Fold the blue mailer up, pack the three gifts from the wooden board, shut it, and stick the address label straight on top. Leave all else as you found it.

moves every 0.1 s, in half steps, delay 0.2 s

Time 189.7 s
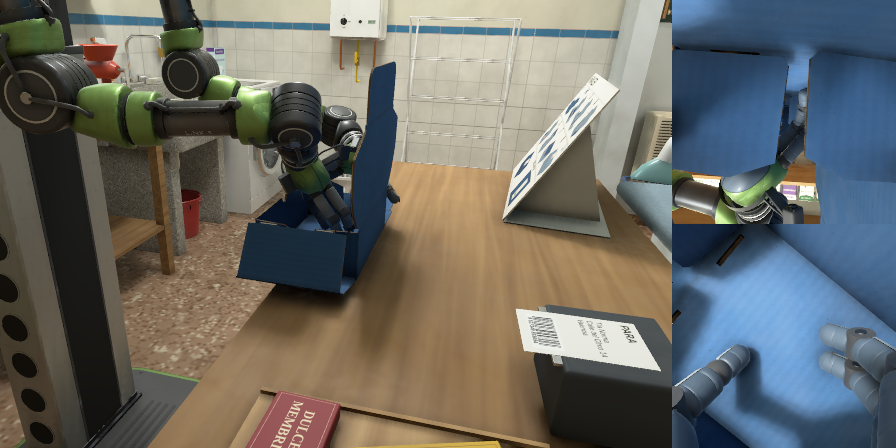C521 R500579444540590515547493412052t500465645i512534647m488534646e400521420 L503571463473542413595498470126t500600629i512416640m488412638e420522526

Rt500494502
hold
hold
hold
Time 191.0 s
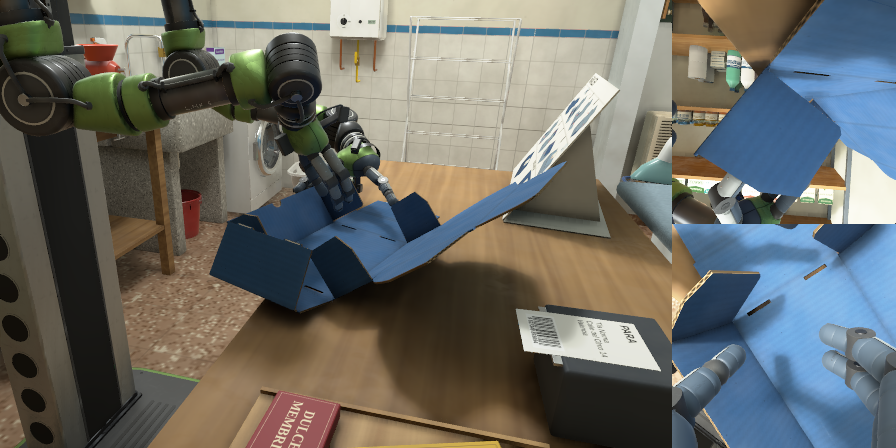C521 R498560443540590516548494412055t500463646i512534647m488536647e398522420 L503571460472542414595498469126t500596632i512418641m488415639e420523526

R412464399501452418500 Li500500501m500502502
R408480398492456415500m500503500 Lt500496503i500501502m500504503
R434488430491472438500 Lt500493505i500503502m500506503
R464496466 Lt500493505i500505503m500505503
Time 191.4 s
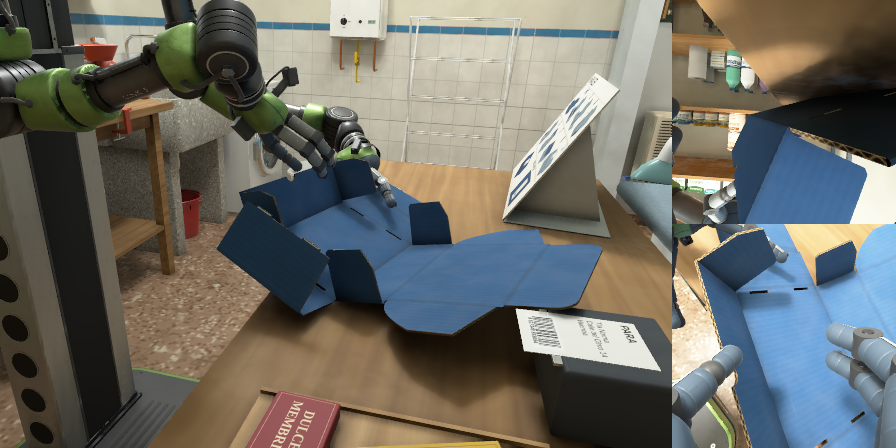C521 R487547430564570531562476425064t500459646i512540647m488540647e381523420 L503571460472542414595498469126t500593634i512419642m488418642e420522526

Lt500493504i500506503m500505503
Lt500494504i500505503m500504502
R500502500498500499500 Lt500495503i500505501m500506501
Lt500496503i500505501m500506501
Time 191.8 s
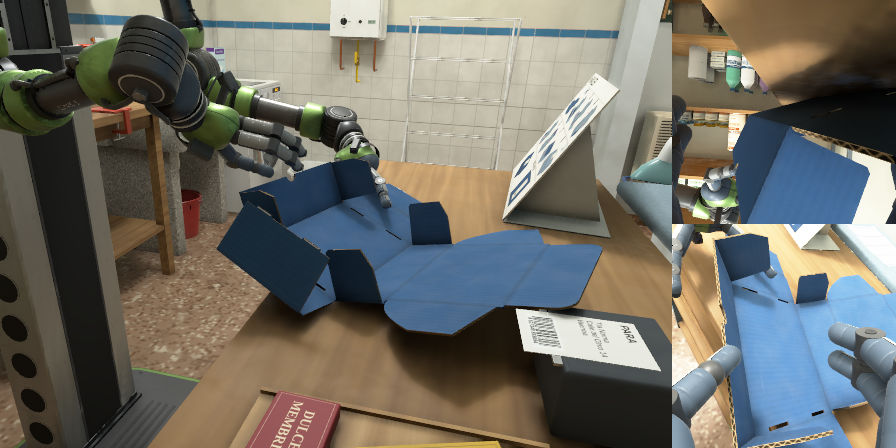C521 R479545421577552537561456434066t500458646i512541647m488541647e370522425 L503571460473542414595498469126t500585640i512423645m488423645e420522526

Lt500495503i500506500m500505500
Lt500495503i500505500m500505500
R491498494498498495500 Lt500493502i500505500m500504500
R479496478495492481500 L498498499t500494501i500505500m500504500
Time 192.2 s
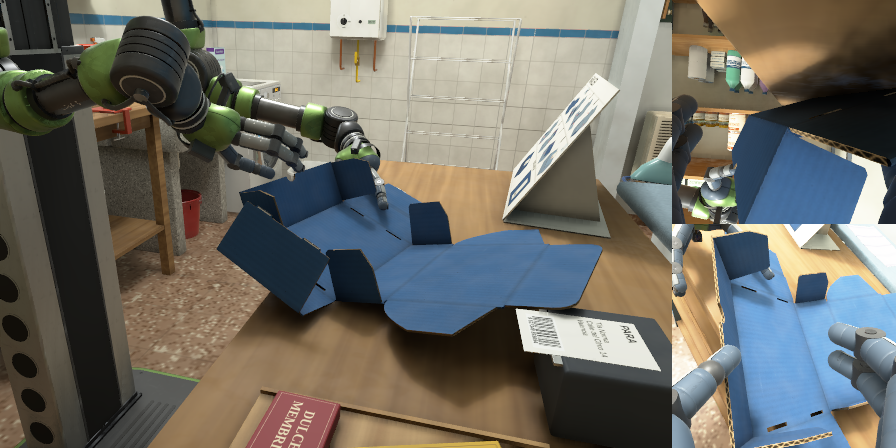C521 R479545421577552537561456435066t500458646i512541647m488541647e370522425 L503571460473542414595498469126t500579643i512430647m488431647e420522526

R458496455490486461500 L498496499t500495500i500505500m500504500
R435498426481478440500 L496496498t500495500i500504500m500504500
R419506407475472425500 Lt500495500i500504500m500504500
R418522395471468417500 Lt500495500i500504500m500504500
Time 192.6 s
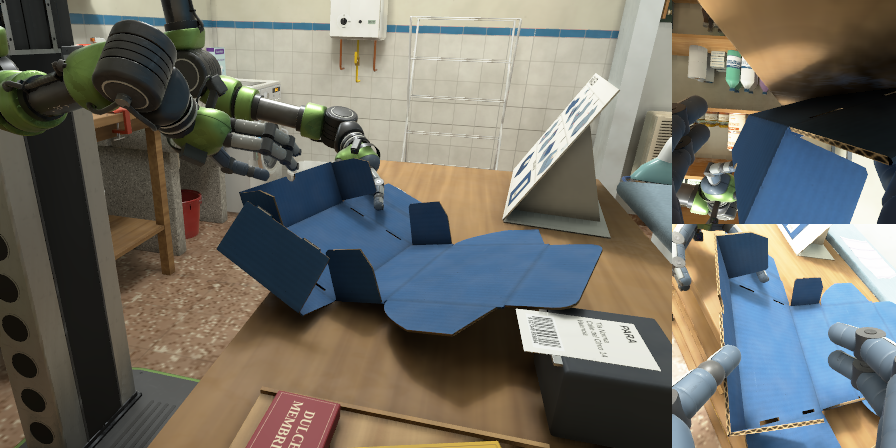C521 R476544417580545539559448438066t500458646i512541647m488541647e368522428 L503571460473542414595498469118t500571646i512437647m488436647e420522526

R423542391474466416500 Lt500495500i500504500m500504500
R432560390479470414500 Lt500495500i500504500m500504500
R445576402486476417500 Lt500495500i500505500m500504500
R470596431492486425500 Lt500495500i500505500m500504500
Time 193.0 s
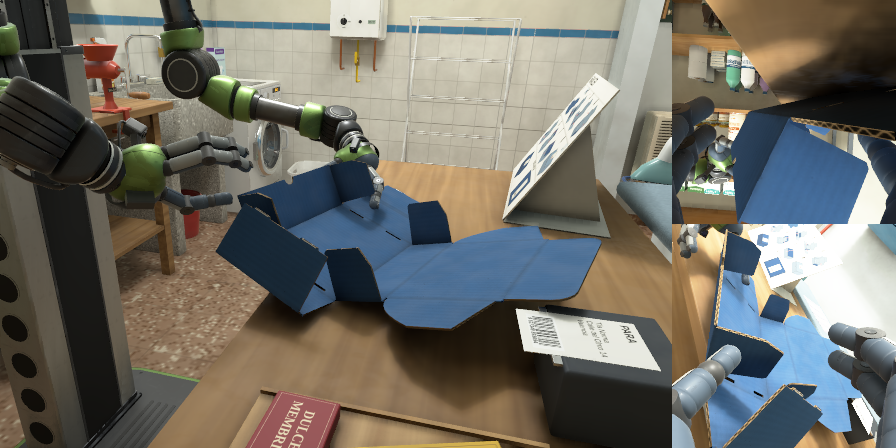C521 R463547400586511550536416458066t500458646i512541647m488541647e371522434 L503571460473542414595498469107t500565646i512442647m488441647e420522526

R492614462494496439500 Lt500496500i500505500m500504500
R512624487495500464500 Lt500496500i500505500m500504500
R519620501 Lt500495500i500505500m500504500
R517582505 Li500505500m500504500
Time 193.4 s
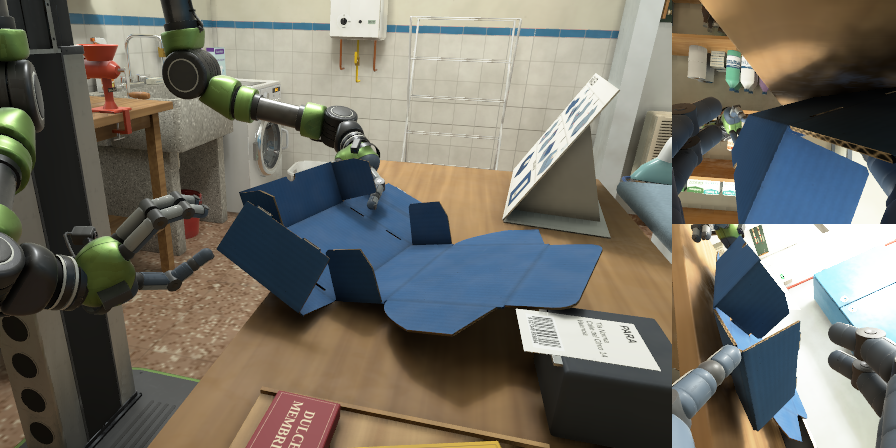C521 R456562387576476560497406466066t500458646i512541647m488541647e381523419 L503571460473542414595498469096t500559646i512447647m488446647e420522526

R509540506 Lt500495500i500505500m500505500
Lt500495500i500505500m500505500
Lt500495500i500505500m500505500
Lt500495500i500505500m500505500
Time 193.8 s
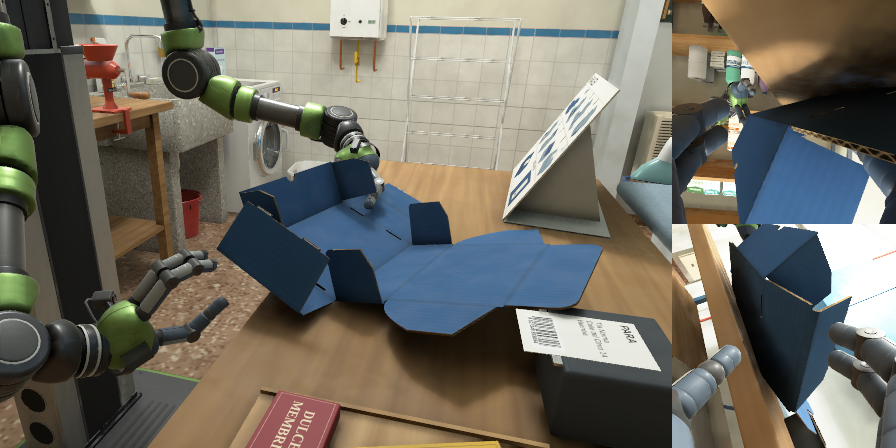C521 R459578387575471560490406467066t500458646i512541647m488541647e387522407 L503571460473542414595498469085t500554646i512453647m488451647e420522526

Lt500495500i500505500m500505500
Lt500495500i500505500m500505500
Lt500495500i500505500m500505500
Lt500495500i500505500m500505500
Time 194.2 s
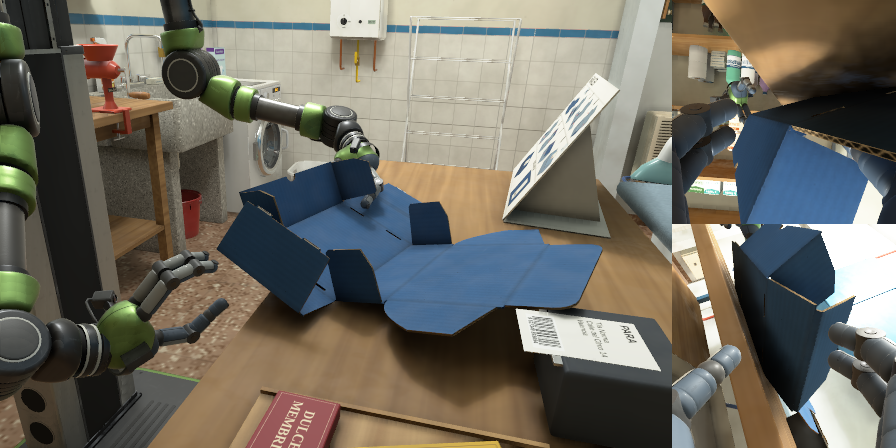C521 R459578387575472560491406467066t500458646i512541647m488541647e387522408 L503571460473542414595498469073t500548646i512459647m488456647e420522526

Lt500495500i500505500m500505500
Lt500495500i500505500m500505500
Lt500495500i500505500m500505500
Lt500495500i500505500m500505500
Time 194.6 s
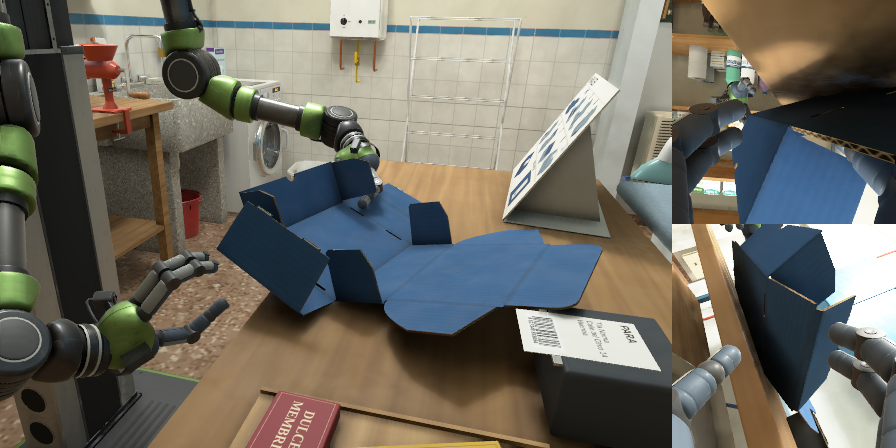C521 R459578387575472560491406467066t500458646i512541647m488541647e387522408 L503571460473542414595498469062t500542646i512464647m488462647e420522526

Lt500495500i500505500m500505500
Lt500495500i500505500m500505500
Lt500495500i500505500m500505500
Lt500495500i500505500m500505500
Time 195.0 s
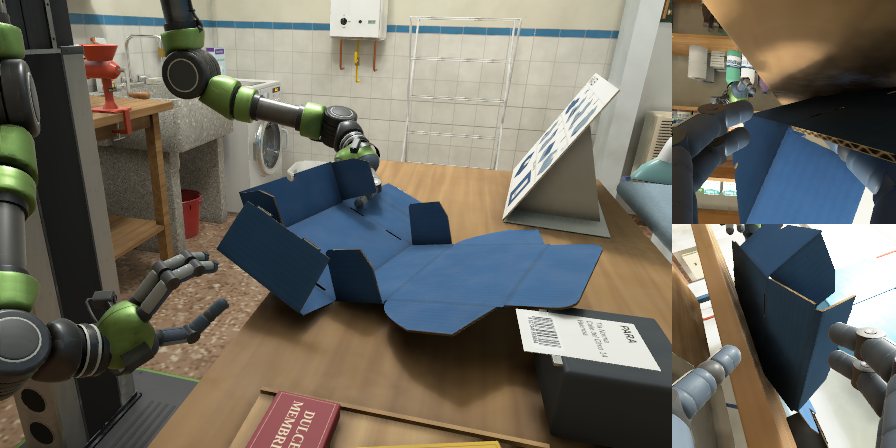C521 R459578387575472560491406467066t500458646i512541647m488541647e387522408 L503571460473542414595498469050t500536646i512470647m488468647e420522526

Lt500495500i500505500m500506500
Lt500495500i500505500m500506500
Lt500495500i500505500m500506500
Lt500495500i500505500m500506500
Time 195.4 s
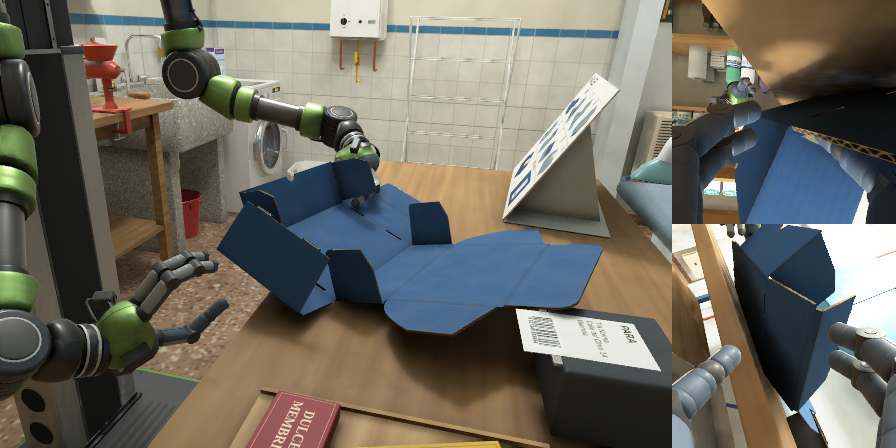C521 R459578387575472560491406467066t500458646i512541647m488541647e387522408 L503571460473542414595498469039t500530646i512476647m488474647e420522526

Lt500494500i500505500m500506500
Lt500494500i500505500m500506500
Lt500494500i500505500m500506500
R496494500t500503500i500497500m500497500 Lt500494500i500505500m500503500
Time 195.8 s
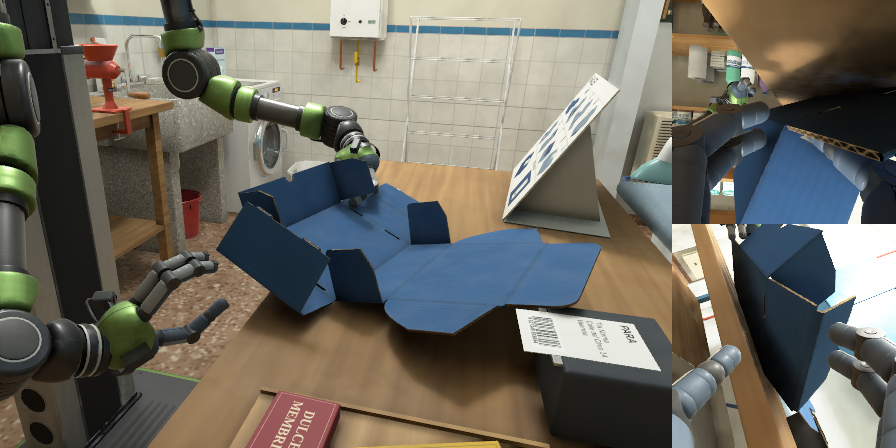C521 R459578387575472560491406467066t500458646i512541647m488541647e387522408 L503571460473542414595498469026t500524646i512481647m488481647e420522526

R476464486t500512500i500488500m500488500 Lt500494500i500505500m500501500
R455426468501500503500i500488500m500488500 Lt500493499i500505500
R451410471501504524500t500512500i500488500m500488500 Lt500492499i500505500m500501499
R465414486502508548500t500512500i500488500m500488500 Lt500492499i500506500
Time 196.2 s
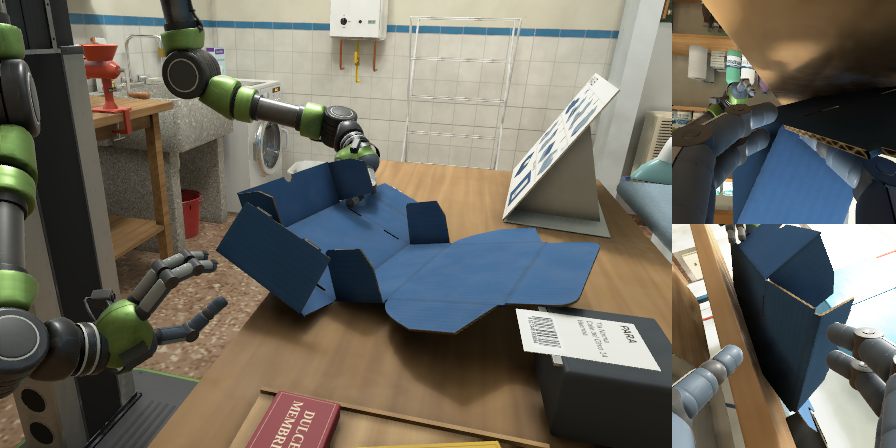C521 R458576386575472560491406467058t500462646i512537647m488538647e386522409 L503571460473542414595498469018t500519646i512487647m488482648e420522526

R478422502501522567500t500505499i500497499m500497499 Lt500493499i500506500
R485422509499542571500t500513496i500491498m500490498 L499498502500498500500t500492499
R490420504506560569500t500503500i500499500m500498500 Lt500492499
R497420490519572560500t500509498i500493499m500492499 Lt500492499
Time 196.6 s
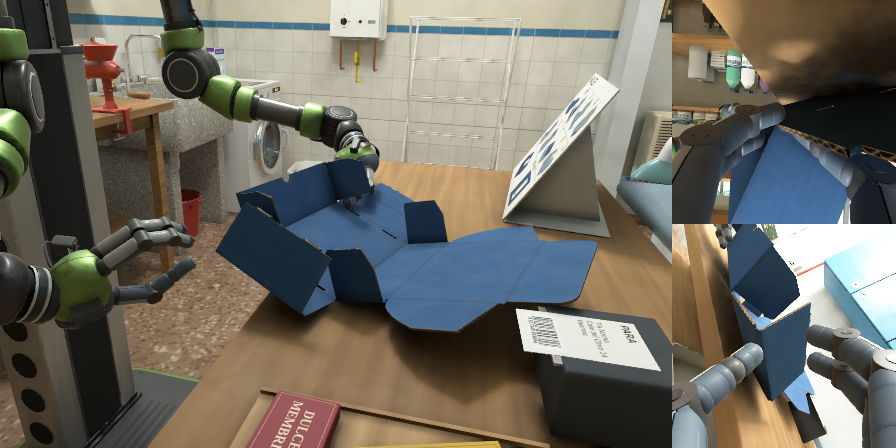C521 R452562382583491555512406467031t500476646i512524647m488524647e380523422 L503571460472542414595498469012t500515647i512493647m488479648e420522526

R504424474536576549500t500497502i500499501m500499501 Lt500490496i500508497m500510497
R511430461549576539500t500503499i500497499m500497499 Lt500482490i500515493m500517494
R518436466563570532500t500496501i500501501m500502501 Lt500474484i500521488m500524490
R523444481571564527500 Lt500475485m500524490
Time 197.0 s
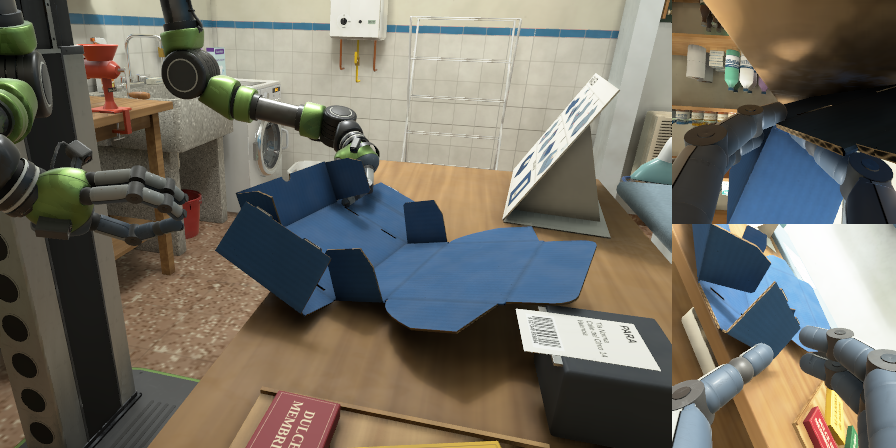C521 R451549380595523520530419450018t500483644i512519646m488518646e373521440 L503571460473542413595498469009t500512647i512494648m488478648e420523526

R527454507578558525500 Li500518490
R531466534583548530500 Li500517491m500524491
R534478555584540537500
R536488565581534546500
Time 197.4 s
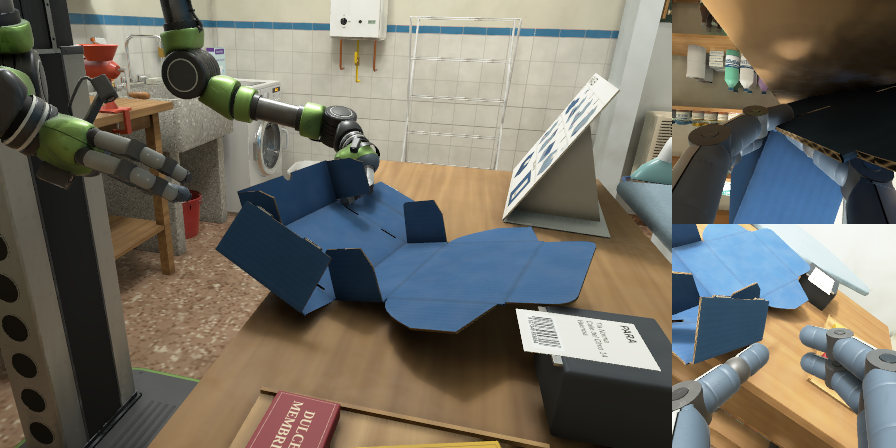C521 R456539375592539494514453413023t500480645i512520647m488520647e371520441 L503571460473542413595497469004t500509645i512498646m488479647e420522526

R546494556574530558500
R566498540562528571500
R585500526546530579500
R596500520527534587500
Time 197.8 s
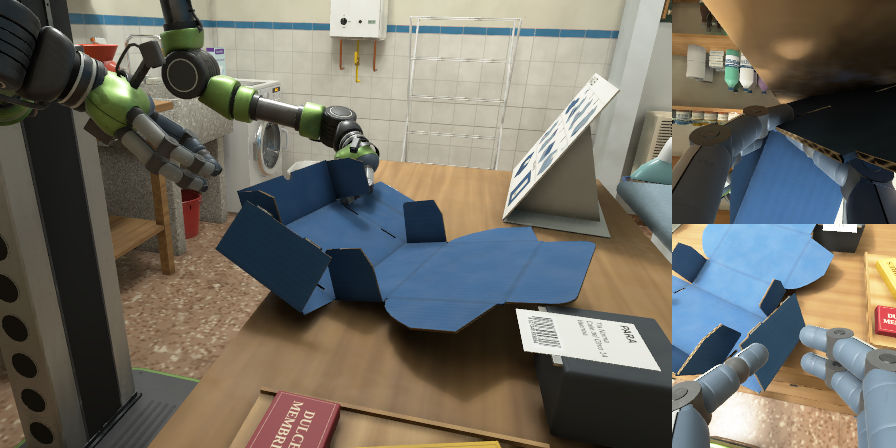C521 R462537385576565499497501400024t500479645i512520647m488520647e370521436 L503571460473542413595497469004t500509645i512498646m488479647e420523526

R598500520508542587500
R595498521491550585500
R590498524476556579500
R586502522466556573500
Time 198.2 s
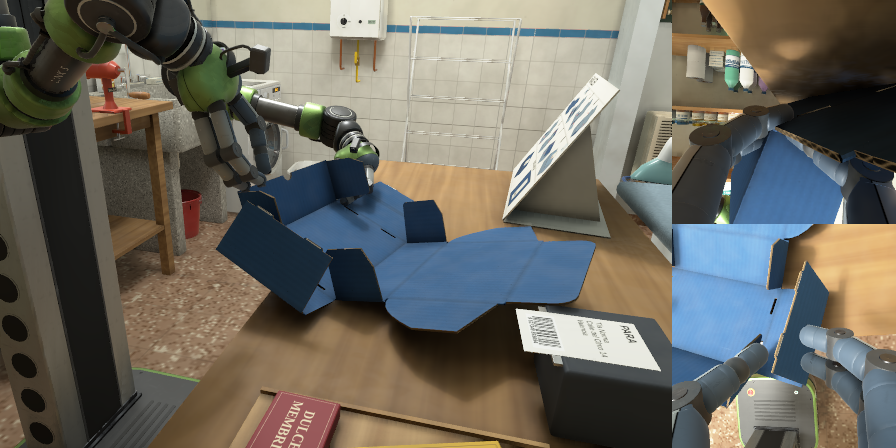C521 R477538389535594503472514405024t500479645i512520647m488520647e388523416 L503571460473542413595497469003t500509645i512498646m488479647e420523526

R580518520466550562500
R578544515472536547500
R571576505482522529500
R560608496
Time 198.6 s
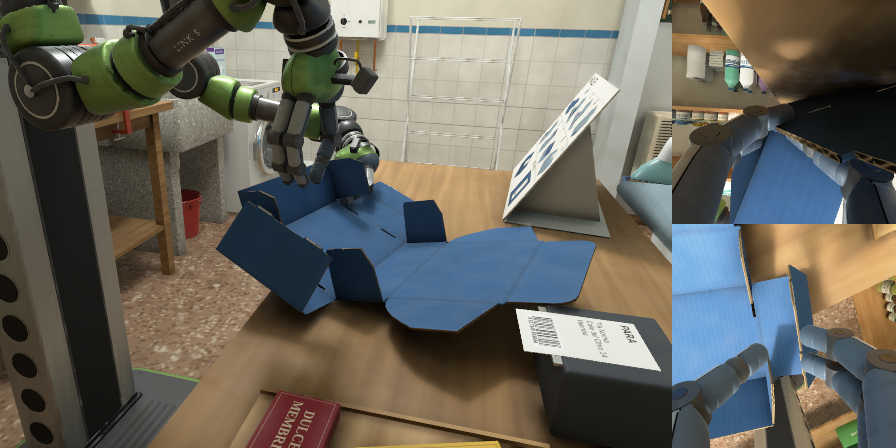C521 R492540392487598484443479420024t500479645i512520647m488520647e414517410 L503571460473542413595497469003t500509645i512498646m488479647e419523526

R540604492
R517566494
R503526497
R498506499
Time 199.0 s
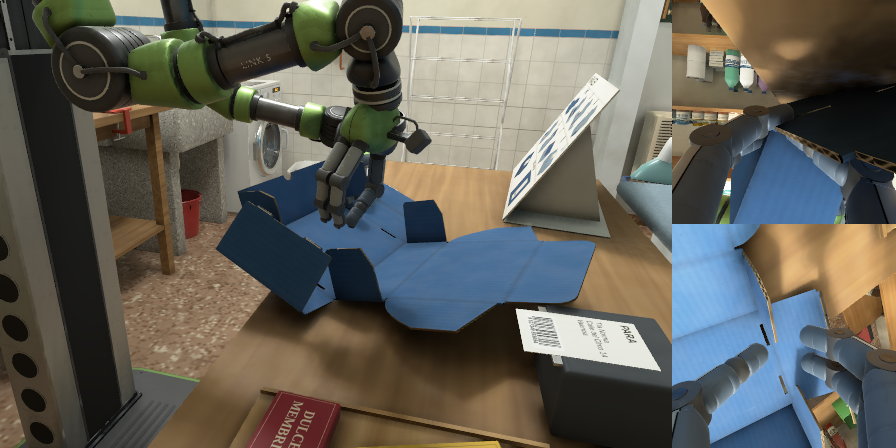C521 R504555392471593478440464428024t500479645i512520647m488520647e426511410 L503571460473542413595497469003t500509645i512498646m488479647e419523526

hold
hold
R493516497498498499500
R486532497
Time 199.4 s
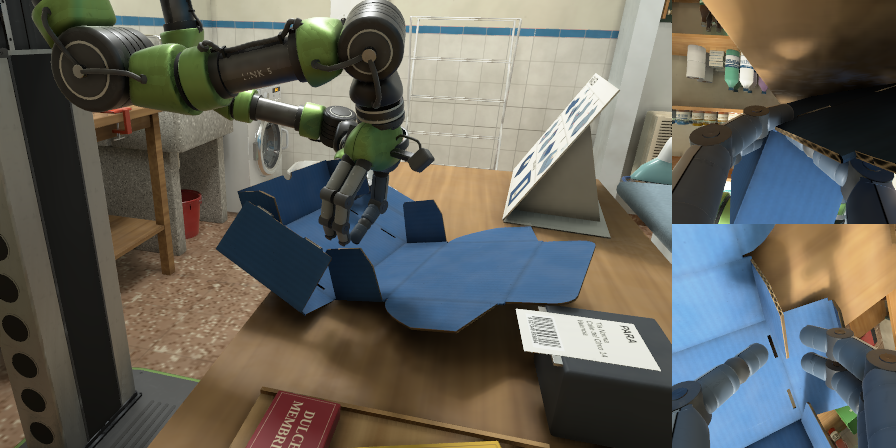C521 R505559392473594478440465428024t500479645i512520647m488520647e425511410 L503571460473542413595497469003t500509645i512498646m488479647e419523526

R483546495497496501500
R484544496t500503500i500496500m500495500 Lt500482491i500512494m500519494
R488530497498498499500t500504500i500495500m500494500 Lt500494497i500504498m500507498
Ri500495500 Lt500501500i500499500m500499500
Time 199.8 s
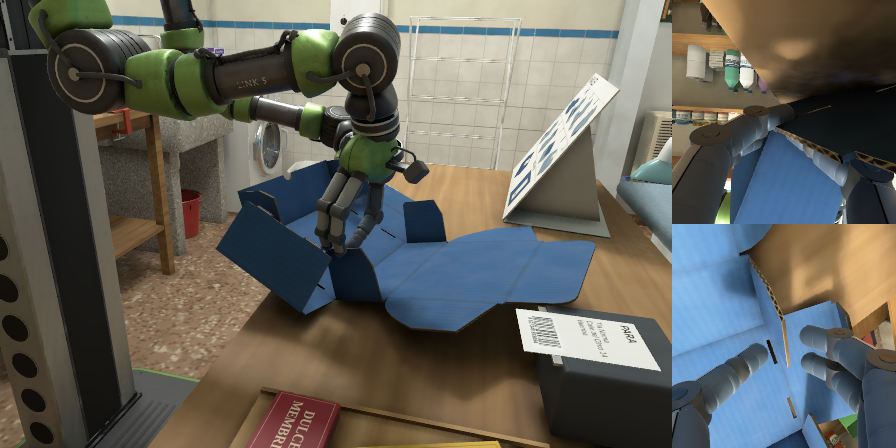C521 R503564391473593477440465428024t500479645i512520647m488520647e423512411 L503571460473542413595497469003t500509645i512498646m488479647e419523526

Rt500504501i500495500m500494500 Lt500502500i500498500m500498500
Rt500504501i500495500m500494500 Lt500503500i500497500m500497500
Rt500505500i500495500m500494500 Lt500504500i500496500m500497500
Rt500506500i500495500m500494500 Lt500515500i500481499m500489499
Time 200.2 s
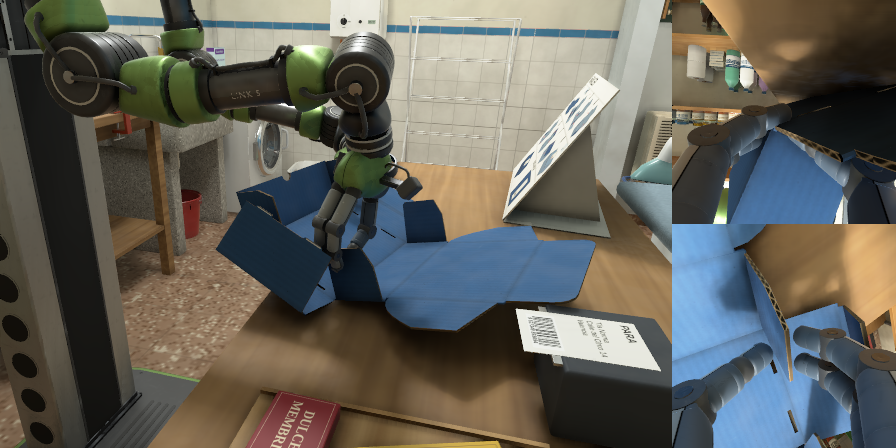C521 R502568391473593476441464428014t500483645i512515647m488514647e422513411 L503571460473542413595498469007t500511645i512496646m488477647e419523526

Rt500506500i500495500m500494500 Lt500524500i500472499m500484499
Rt500501500i500495500m500498500 Lt500524499i500474498m500490499
Rt500502499i500499500m500497499 Lt500510500i500486500m500498500
Rt500511495i500494497m500490495 Lt500500501i500497501m500504500
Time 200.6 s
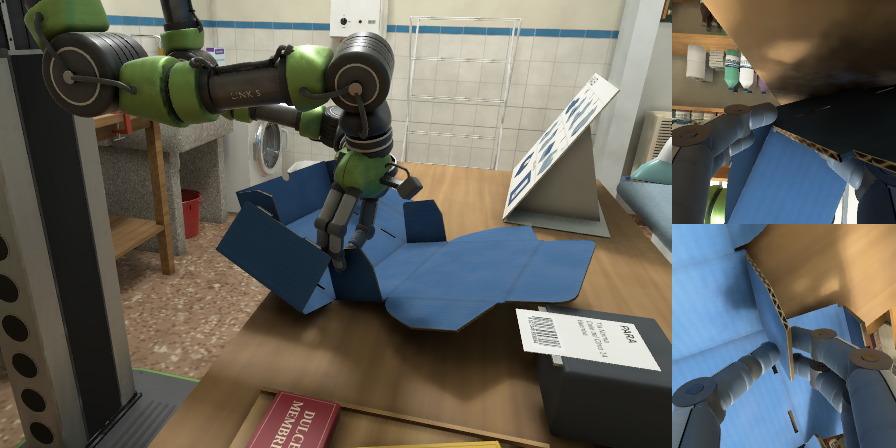C521 R502568391473593476441464428003t500489646i512509647m488509648e422513411 L503571460473542413595498469033t500524645i512481646m488467647e419523526

Rt500520489i500487493m500483491 Lt500496501m500506500
Rt500525485i500483490m500478488 Lm500505500
Rt500523486
Rt500522487m500480490 L500496506
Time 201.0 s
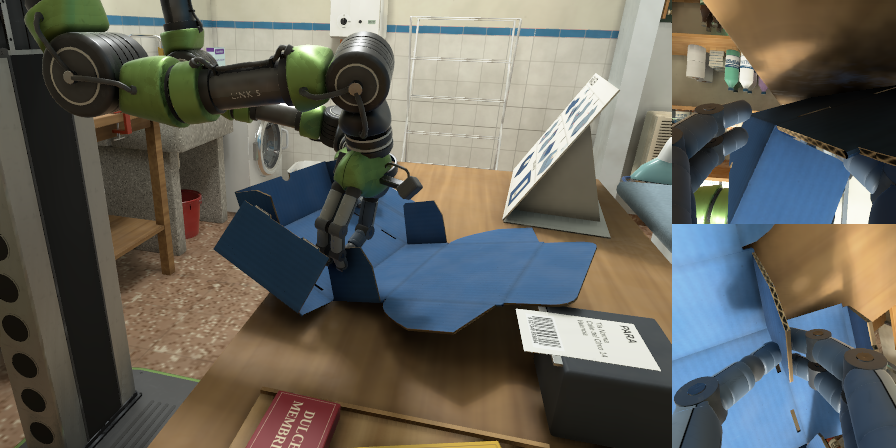C521 R502568391473593476441464428000t500491645i512506646m488507647e422513411 L503571460473542413595498470049t500533646i512468646m488466647e419523526

Rt500522488 L507476531
L511452557
L502438574
L481442574500500496500t500504500i500496500m500496500
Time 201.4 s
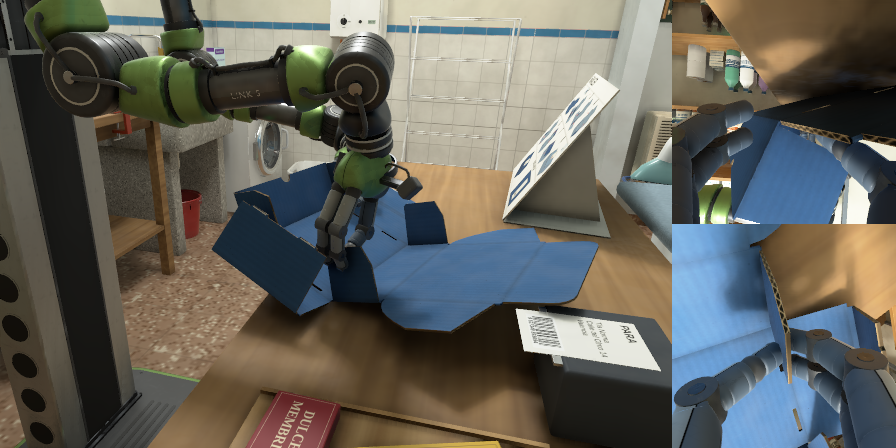C521 R502568391473593476441464428000t500492644i512506645m488507646e422513411 L504570461473542413595498469046t500532646i512469646m488469647e419523526

L455466557490500477500t500512500i500487500m500487500
L439490538481500456500t500520500i500480500m500479500
L432508524474500442500t500525500i500475500m500475500
L432512520470498436500t500519500i500481500m500481500
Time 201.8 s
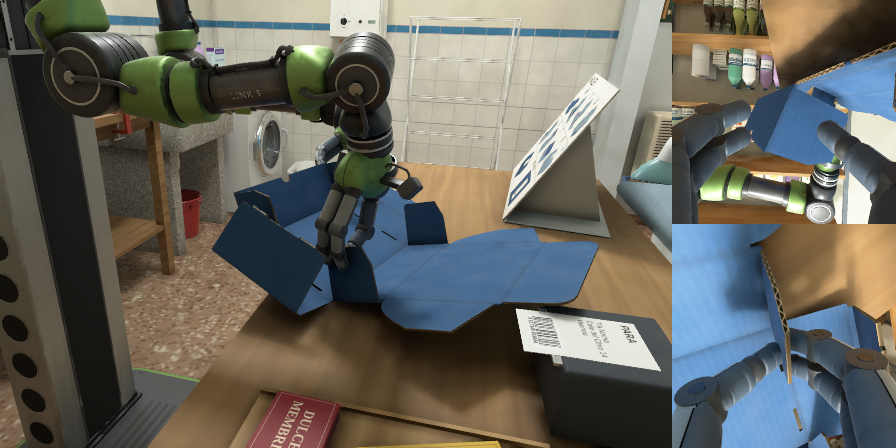C521 R502568391473593476441464428000t500492644i512506645m488507646e422513411 L502560474476542413595493470054t500536646i512465646m488465647e413523527

L433514520471498434500t500511499m500489499
L438514520472498437500
L458510513480498455500
L478506506i500499500
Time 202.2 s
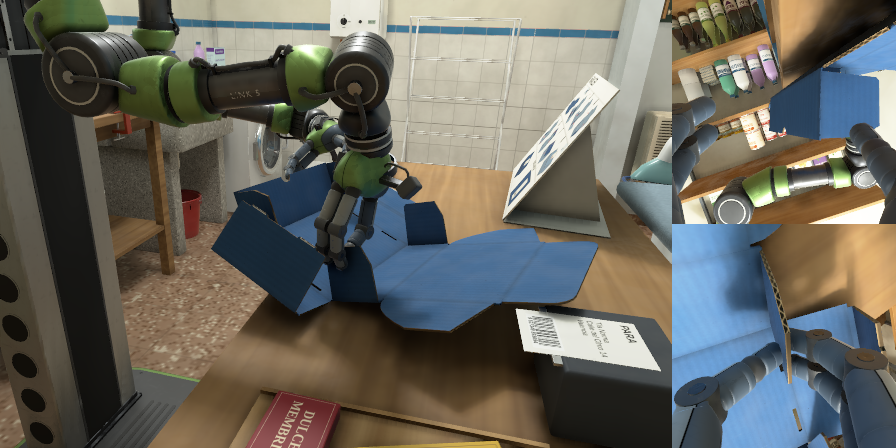C521 R502568391473593476441464428000t500492644i512506645m488507646e422513411 L490562478490534406585455475103t500561646i512441647m488441647e399523526

hold
hold
hold
hold
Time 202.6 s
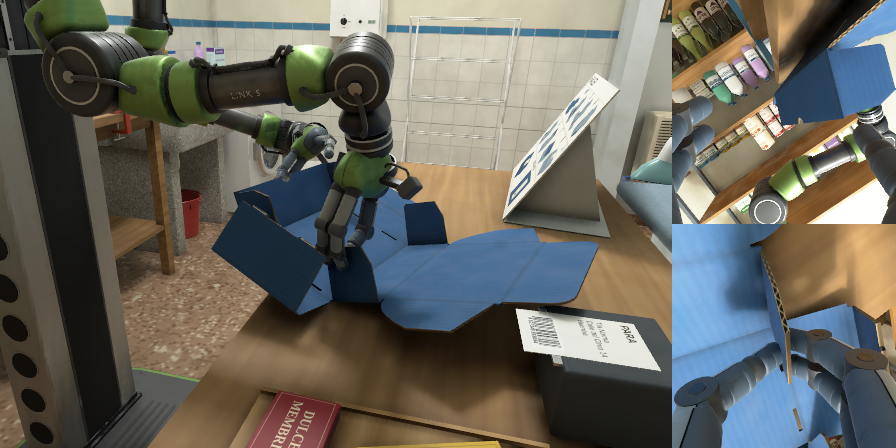C521 R502568391473593476441464428000t500492644i512506645m488507646e422513411 L485563479497527404575437480106t500562645i512439647m488439646e396522525

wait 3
R497498501
hold
hold
Lt500501500i500499500m500499500
Lt500504501i500496501m500496501
Lt500508501i500491501m500491501
Lt500510500i500490500m500489500
Lt500509499i500492499
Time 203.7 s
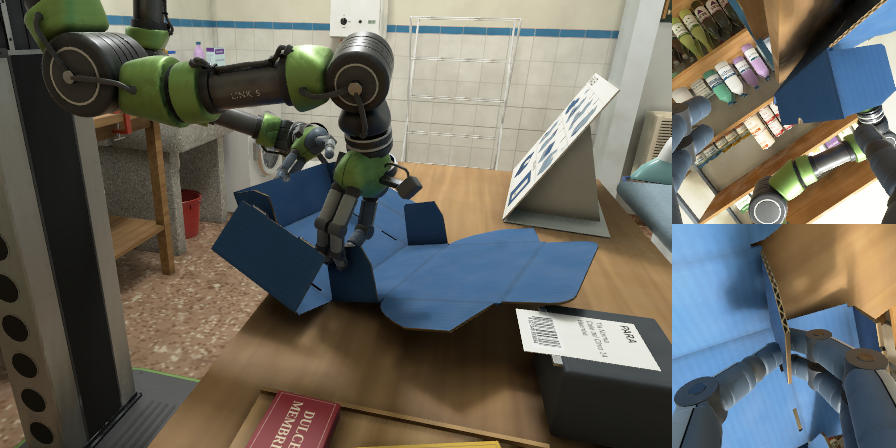C521 R502568391473593476441464428000t500492644i512506645m488507646e422513411 L485563479497526404575437480109t500564645i512438647m488438647e397522525

hold
Lt500502500m500499500
hold
hold
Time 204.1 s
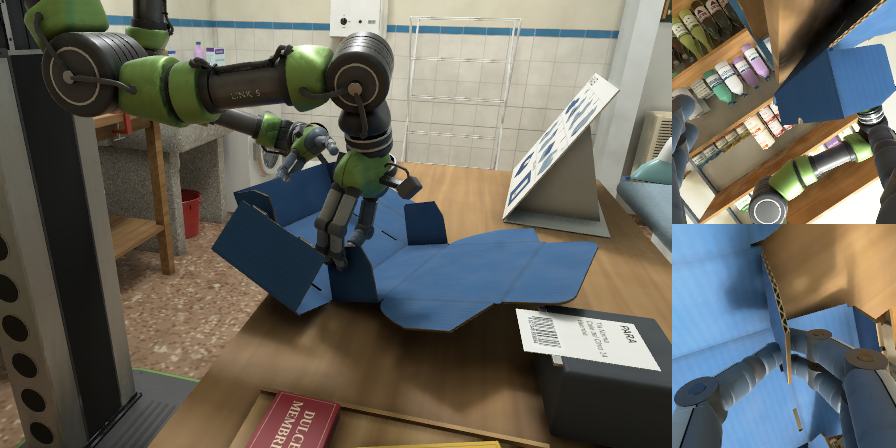C521 R502568391473593476441464428000t500492644i512506645m488507646e422513411 L485563479497526404575437480126t500575645i512427647m488426647e397522525

R489498506489500485500 Lt500491500i500508500m500509500
R477500514478500469500 Lt500488500i500512500m500512500
R468502521470500457500 Lt500489500m500510500
R468500521471498456500 Lt500494501i500504501m500504501
R477500519478494465500 Lt500498500i500501500m500501500
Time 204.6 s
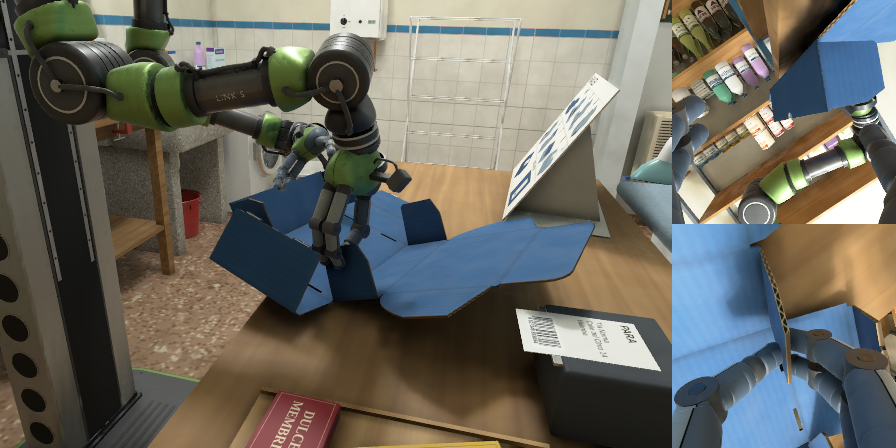C521 R500568392483593468437465430000t500492644i512506645m488507646e416516413 L486563479497526404575437480112t500566646i512436647m488436647e397522525

R492500519486488477500 Lt500494501i500505501m500505501
R507502520494482489500 Lt500486501i500512501m500511501
R514502525497478497500 Lt500499500i500500499m500500499
R515500528500474500500 Lt500506499
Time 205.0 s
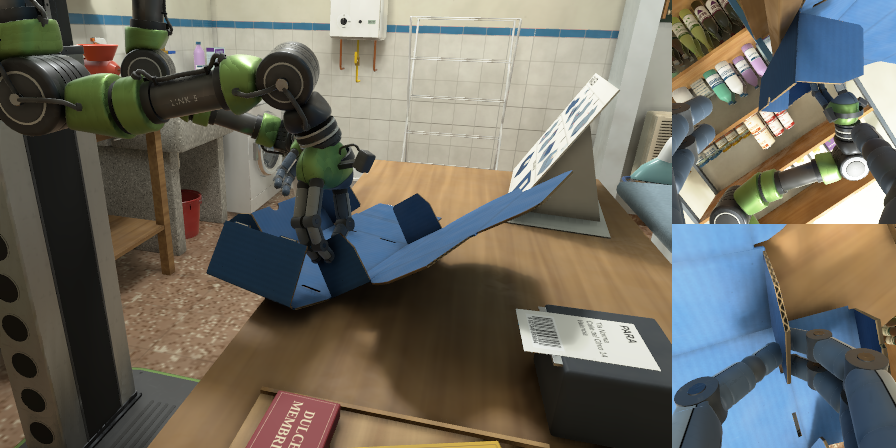C521 R497568396503590456434469432000t500492644i512506645m488506646e399521418 L485563480497526404575437480102t500559647i512441648m488441648e397522525

R514498529500472500500
R514498529500472500500 Lt500504499
R514498529500474500500t500521489i500481491m500481490
R513498527500478500500 Li500499500m500499500
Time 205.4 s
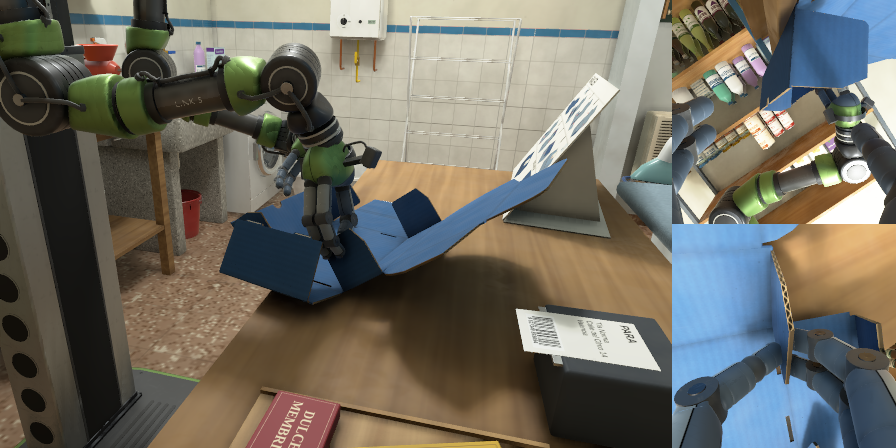C521 R501568400511590457445469422000t500492644i512507646m488505646e399521419 L485563479497526404575437480104t500561646i512440647m488440647e397522525

R511498522500482500500
R507498516500486500500
R504498510500490500500
hold
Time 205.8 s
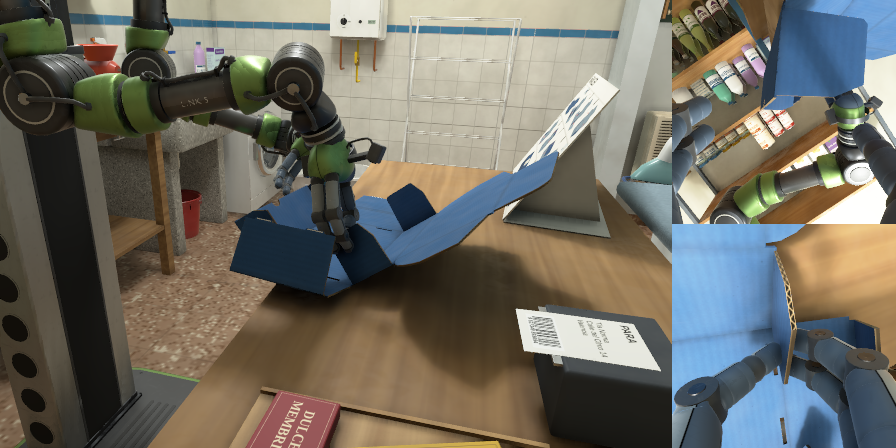C521 R503568405516590458456469416000t500492645i512507646m488505646e400521419 L485563479497526404575437480106t500562646i512439647m488439647e397522525

hold
R497498501
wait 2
R497500501500494500500
R497500501501488498500i500480489m500483490
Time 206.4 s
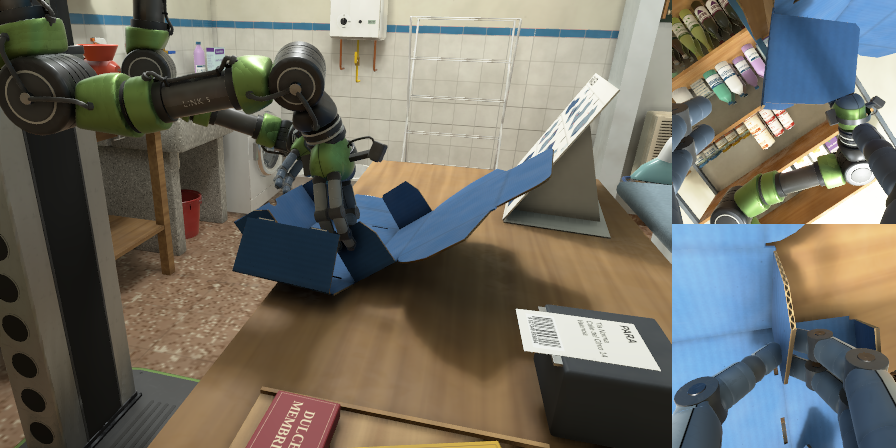C521 R504568406517590459458469415000t500492645i512507646m488505646e401521419 L485563479497526404575437480106t500562646i512439647m488439647e397522525

R498498499501482498500
R498498499500482500500
R498498499500482500500
R497498501500482500500
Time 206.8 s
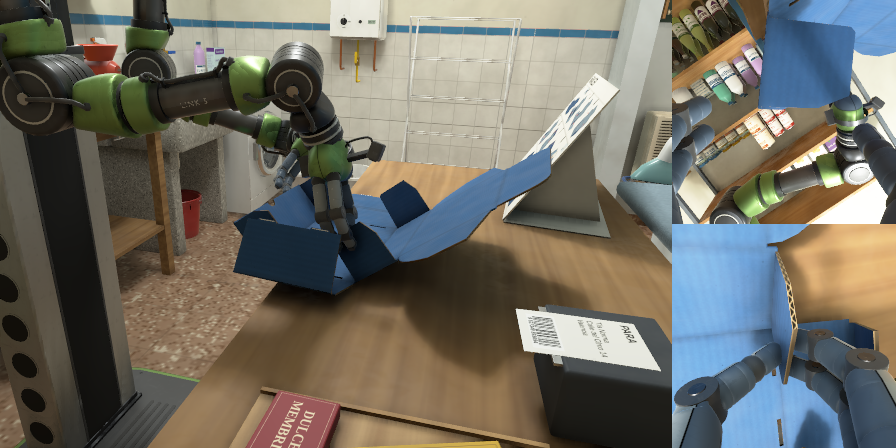C521 R504568406521590461464470412000t500492645i512507646m488504646e400521419 L485563479497526404575437480106t500562646i512439647m488439647e397522525

hold
hold
hold
hold
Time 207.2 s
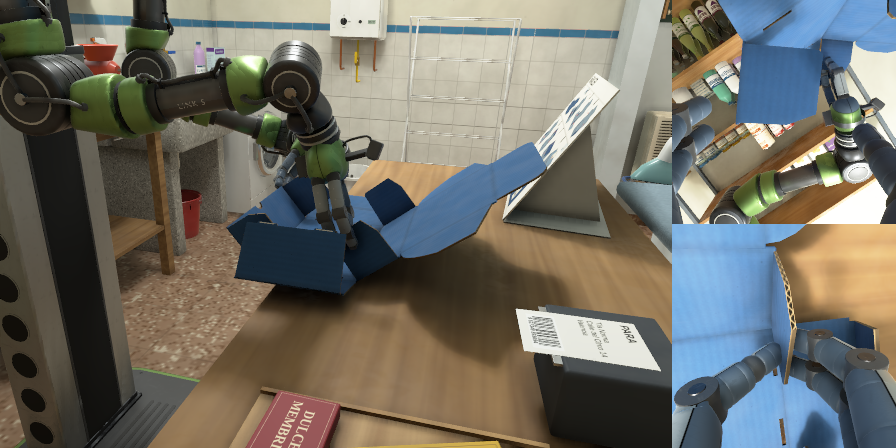C521 R504568406524590463472470409000t500492645i512507646m488505646e400521419 L485563479497526404575437480106t500562646i512439647m488439647e397522525

R487506505508508475500
R478512512515518452500m500483492
R469518518507524445500
R473518519493528454500
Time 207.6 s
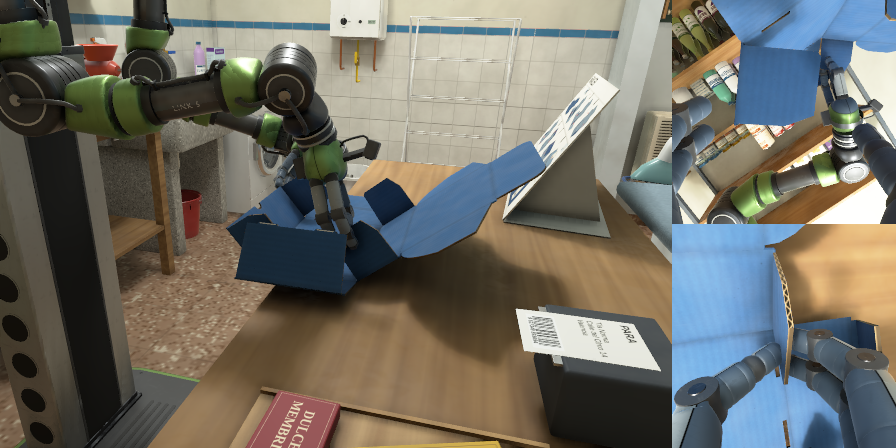C521 R503569406530589464468474409000t500492645i512507646m488505646e398522419 L486563479497526404575437480106t500562646i512439647m488439647e397522525

R478520521486530466500
R485522522485530474500
R491518518492522484500
hold
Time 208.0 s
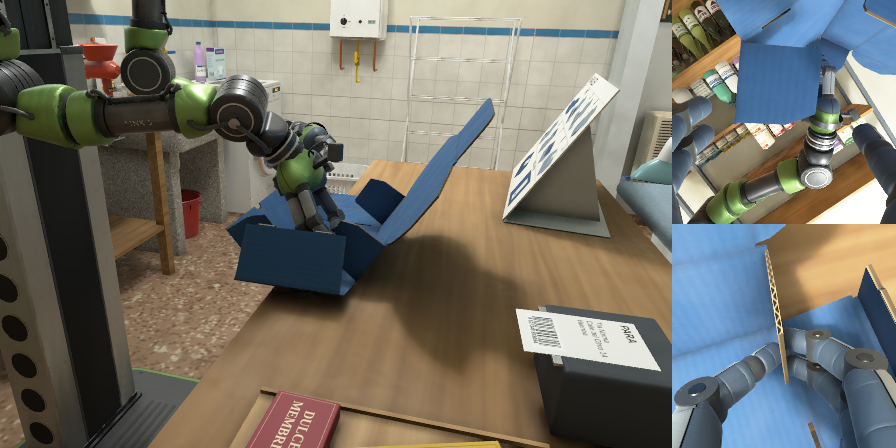C521 R500572410545577455448482417000t500492645i512505645m488506646e380523420 L485563479497526404575437480106t500562646i512439647m488439647e397522525

Ri500483491m500481490 L498498499
R496504500501500498500
hold
hold
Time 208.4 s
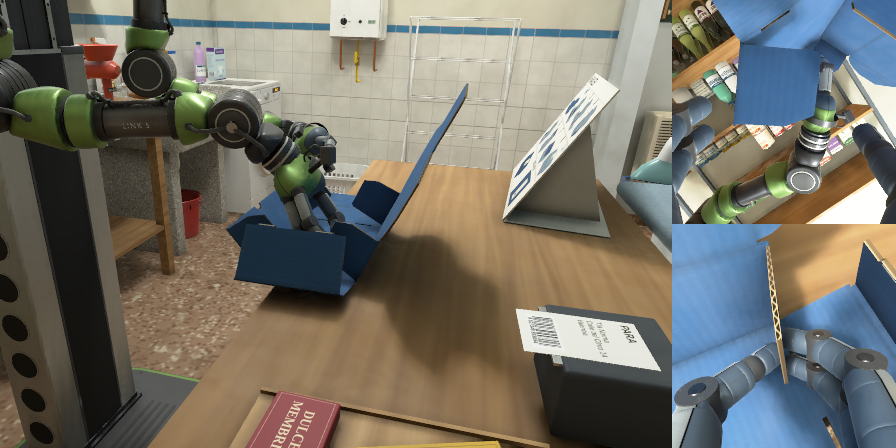C521 R499573411546573450441483421000t500492645i512505645m488506646e377523420 L485563480497526404575437480106t500562646i512439647m488439647e397522525

hold
R497512507500514496500
R496520516498526488500
R496526520500532483500
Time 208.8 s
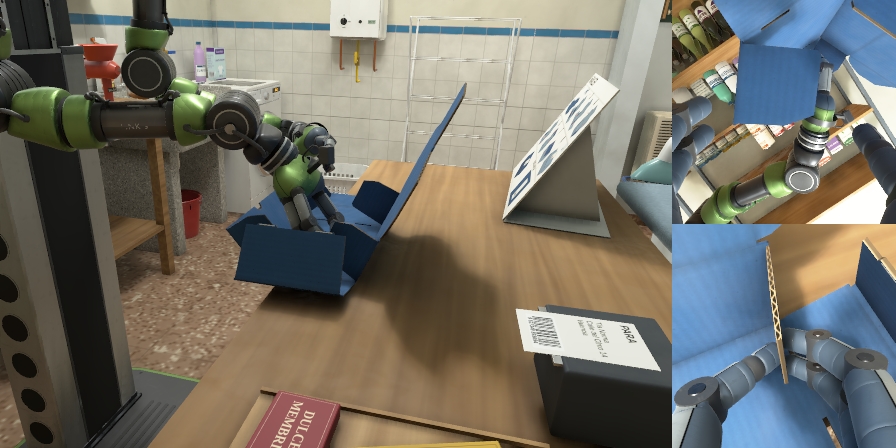C521 R499573411547573450440484421000t500492645i512505645m488506646e376523420 L485563479497526404575437480106t500562646i512439647m488439647e397522525

R497528518505530483500
R495526513509520484500
R493524508512510487500
R492524503510504491500
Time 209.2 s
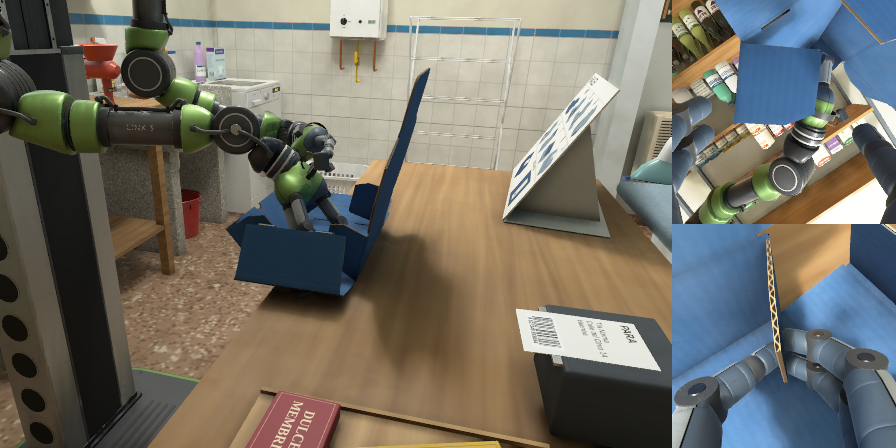C521 R499576414544568442426491433000t500492645i512505644m488506647e377523420 L485563480497526404575437480106t500562646i512439647m488439647e397522525

R494522500
hold
R496516498
hold
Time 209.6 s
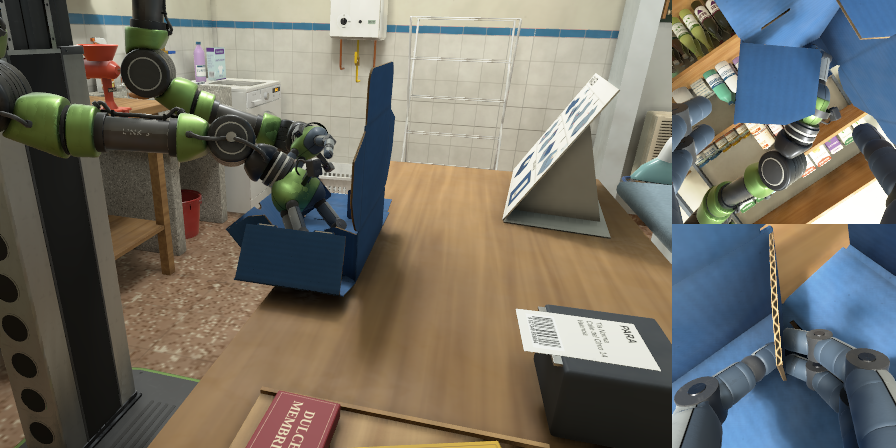C521 R498578415547568443424499435000t500492645i512506644m488506646e376523419 L485563479497526404575437480106t500562646i512439647m488439647e397522525

hold
L504508476500502504500t500504500i500496500m500496500
L506516453500502506500
L509522435498502510500
L511522435499502513500
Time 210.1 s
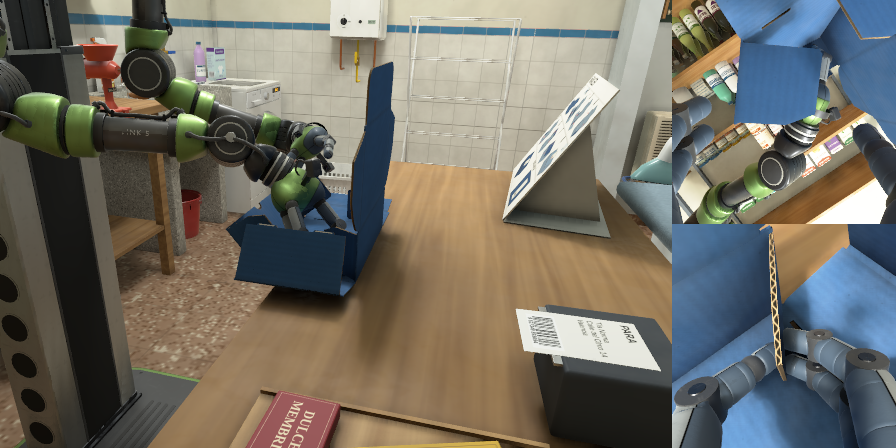C521 R498578415547567443424499435000t500492645i512506644m488506646e376523419 L485563479496526404575437480108t500563646i512438647m488438647e397522526

Ri500484492m500481489 L520512452502502520500
L531500472506502528500
L534492486508500529500
L532490491508498527500
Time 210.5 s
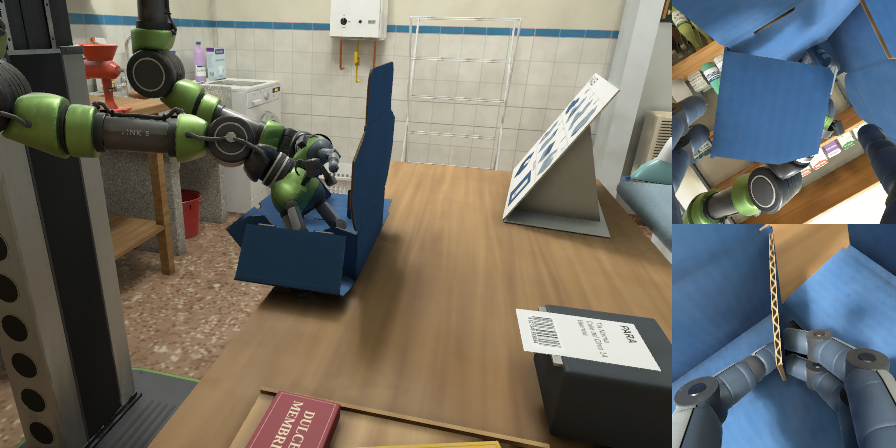C521 R498578415547567443424499435000t500492645i512506644m488506646e376523419 L487567468493526404580443479114t500566646i512435647m488435647e401523527

L529492492509498521500
L526494493508498518500
L524496495505498513500
L520496493504498510500
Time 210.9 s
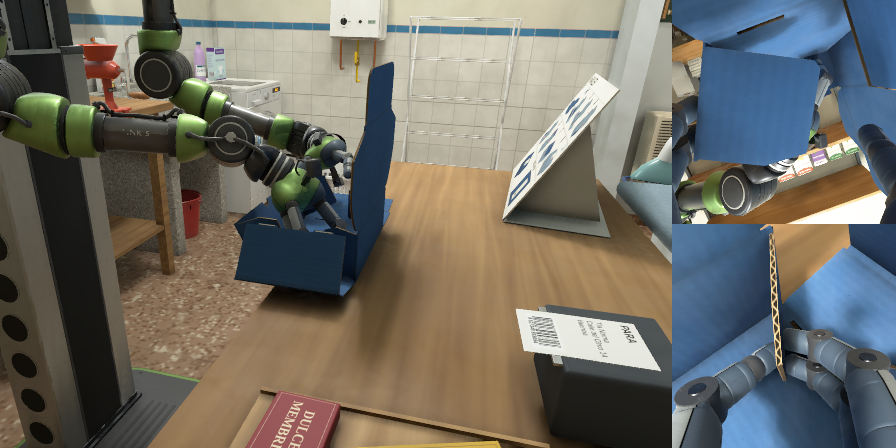C521 R498578415547567443424499435000t500492645i512506644m488506646e376523419 L492566466488528405588459477115t500566646i512435646m488434646e404523527

L513498495503500508500m500502501
Li500502501
Li500503501m500503501
hold
